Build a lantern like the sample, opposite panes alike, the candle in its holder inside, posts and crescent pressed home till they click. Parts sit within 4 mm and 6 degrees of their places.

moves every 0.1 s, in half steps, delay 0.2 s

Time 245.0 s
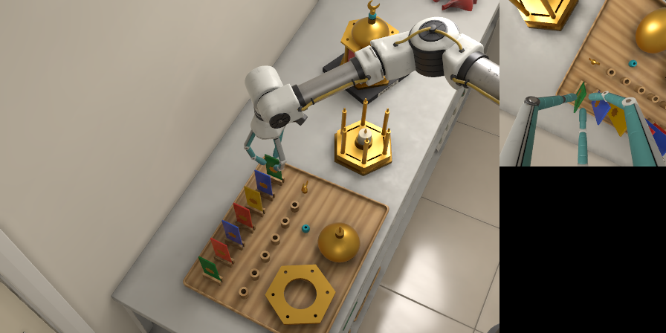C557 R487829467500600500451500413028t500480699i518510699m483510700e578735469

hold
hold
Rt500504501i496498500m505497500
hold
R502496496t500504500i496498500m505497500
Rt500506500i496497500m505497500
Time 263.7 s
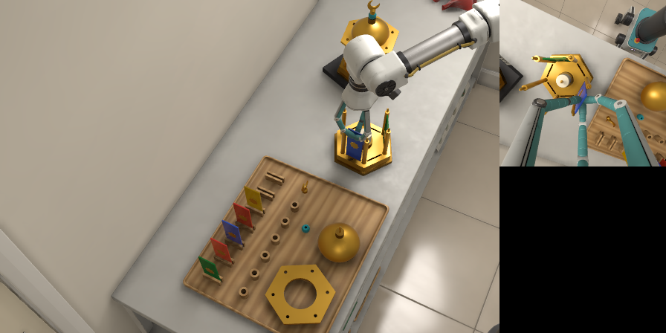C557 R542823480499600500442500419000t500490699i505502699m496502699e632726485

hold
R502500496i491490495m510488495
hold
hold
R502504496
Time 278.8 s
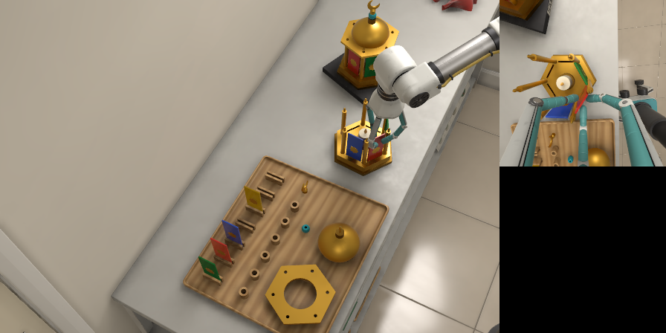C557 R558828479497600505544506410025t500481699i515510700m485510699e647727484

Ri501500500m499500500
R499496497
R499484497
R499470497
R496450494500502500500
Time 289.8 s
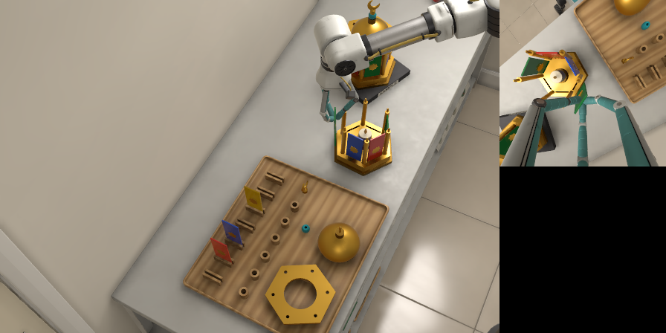C557 R529820494503600500400503507000t500490699i504503699m495503699e616726484

hold
hold
hold
hold
R510498494
R520500492501498503500
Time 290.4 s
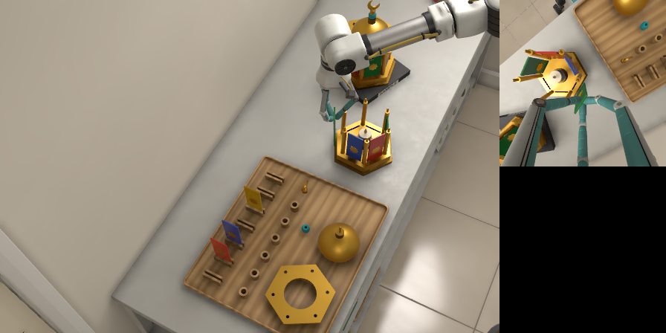C557 R529820495503600499400503507000t500490699i504503699m495503699e617726484

R529502492500496504500
R532504494499496506500
R530504495
R523504494
R513504496
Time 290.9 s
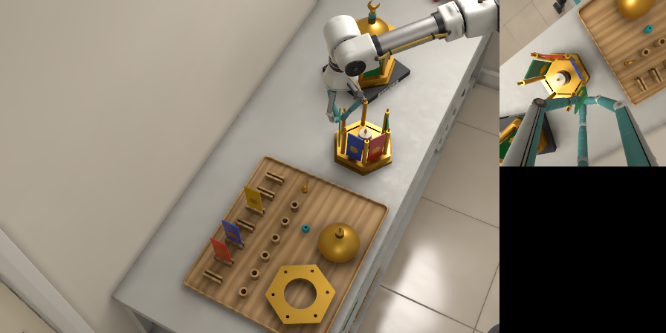C557 R534821494500600499400500505000t500490699i504503699m495503699e623726485

R509504496
R504504497
R504504497
R502504496e496498500
R502504496e496498500
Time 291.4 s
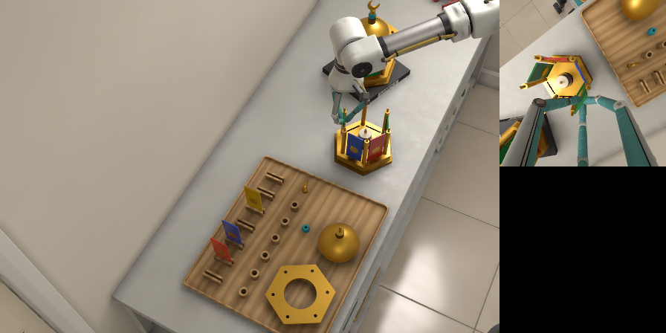C557 R536823494500600499400500505000t500490699i504503699m495503699e625727485

R499504497e496500500
R502506496e496502500
hold
hold
hold
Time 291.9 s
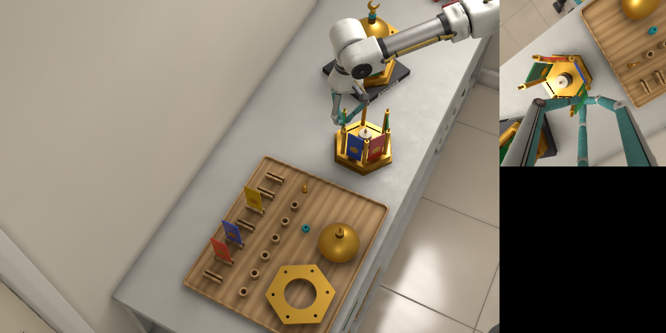C557 R535823494500600499400500505000t500491699i504503699m495503699e624726485

R504498497
R504494497
R502492496
R502490496
hold
R502492496
hold
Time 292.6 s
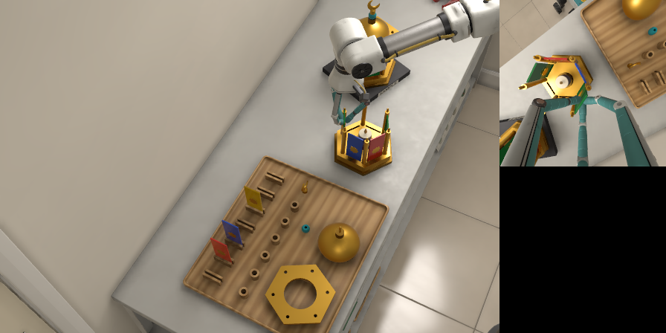C557 R536823494500600499400500505000t500491699i504503699m495503699e625726485

hold
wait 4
R501498498501498503500
hold
R501500498501498503500
R502500496502498501500
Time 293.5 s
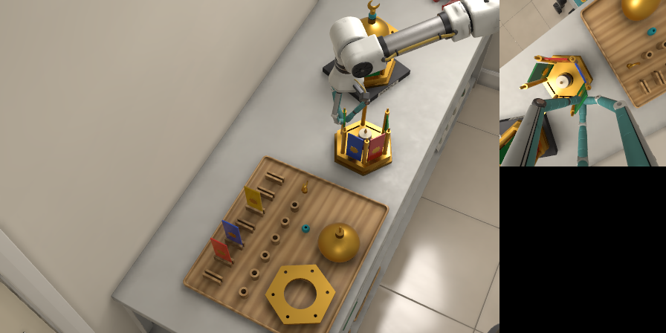C557 R536822494499600499400499505000t500491699i504503699m495503699e625726485

R502502496
R502504496
R502506496
R501506498
hold
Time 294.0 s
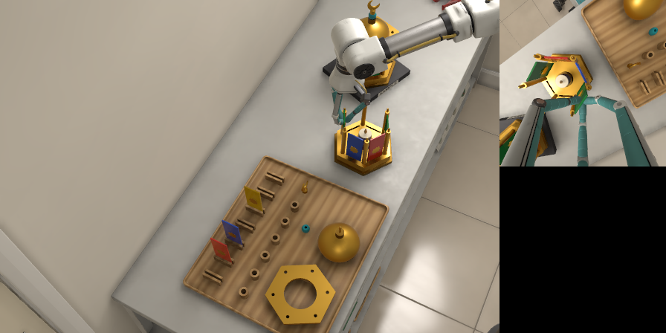C557 R536823494499600500400499504000t500491699i504503699m495503699e626726485

hold
hold
hold
R502504496
R502512496
R502516496
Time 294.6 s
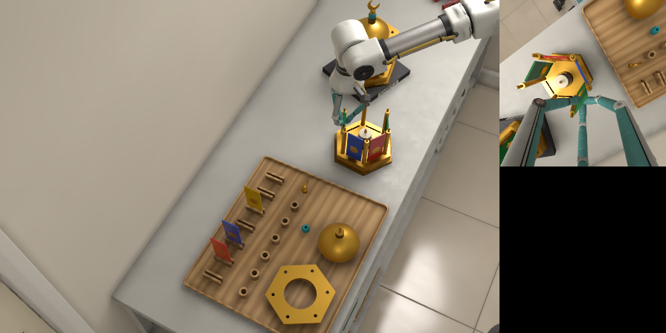C557 R536824494499600500400499504000t500491699i504503699m495503699e625727485

R502514496
R500512496
R500508496
hold
R502500496
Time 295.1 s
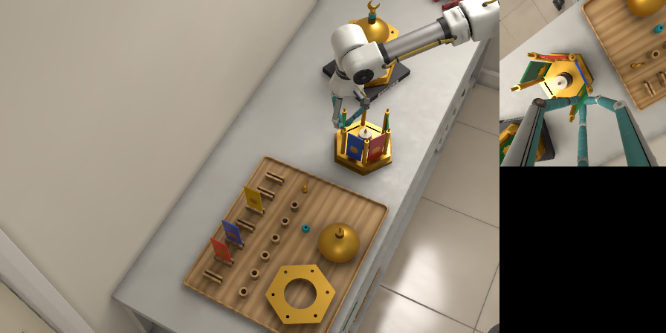C557 R536828494499600500400499504000t500491699i504503699m495503699e625728485

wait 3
Rt500508498i490493496m510494496
Rt500503499i496498499m503498499
Rt500499500i501500500m499500500
R501500498t500499500i501501500m499501500
Rt500498500i502501500m499501500
Rt500498500m498501500
Rt500495500i506503500m494503500
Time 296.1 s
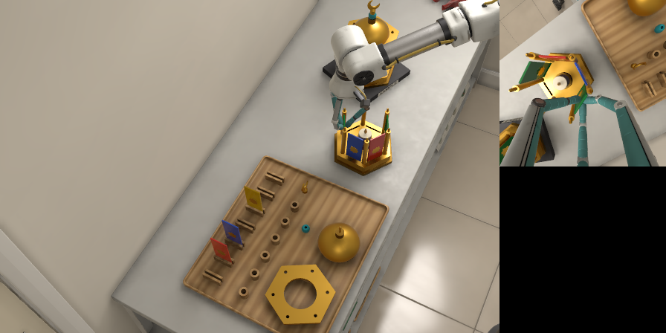C557 R536828494499600500400499504004t500489699i505504700m494504699e625728485

Rt500490500i511506500m490506500
Rt500493500m491505500
Rt500498500
R502494496t500501500
R502484496
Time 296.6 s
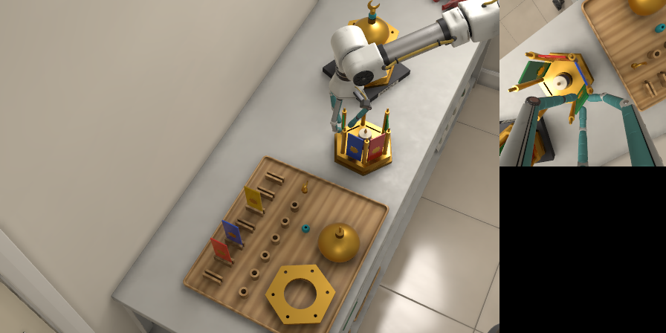C557 R536829494499600500400499504026t500479699i516510700m484509699e625728485

R500468496
R496450494500506500500
R492436489500512500500
R475432474500522500500
R459440457500530500500e467482499
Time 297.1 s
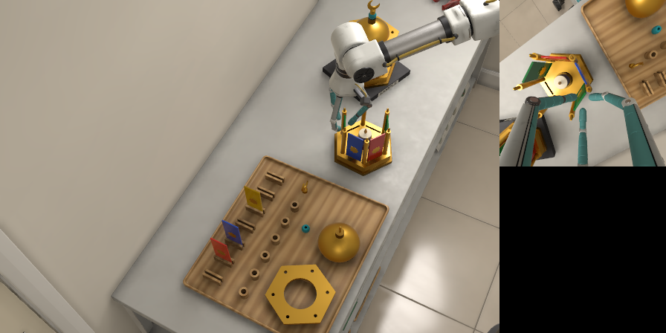C557 R535823493498600500400498505028t500480699i517511700m483510699e626726485

R445454441500538500500e450482497
R435468433500544500500e438490493
R434478431500546500500e435496491
R435486433500548500500
R439492435500548500500
